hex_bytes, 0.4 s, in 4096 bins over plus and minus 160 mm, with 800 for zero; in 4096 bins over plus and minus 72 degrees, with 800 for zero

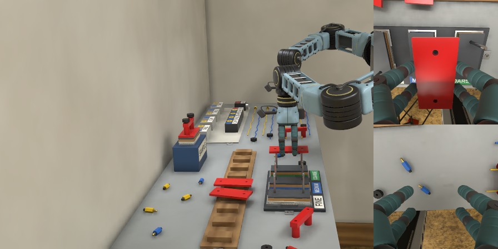R 357 464 1909, 0 100 0, 22 0 97, 61, tips 19 -38 131, 19 39 131, -19 38 131, -19 -39 131. L 281 471 1537, 0 100 0, 18 0 98, 50, tips 19 33 131, 19 -34 131, -19 -34 131, -19 33 131. Base. Camera 596, -2 24 97, 100 6 0

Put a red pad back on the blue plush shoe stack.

7FA7F77FC80080080074C8008008008008008008008008008008008008026F38A07F080D80CAEE800800800800800800800800800800800800800800800
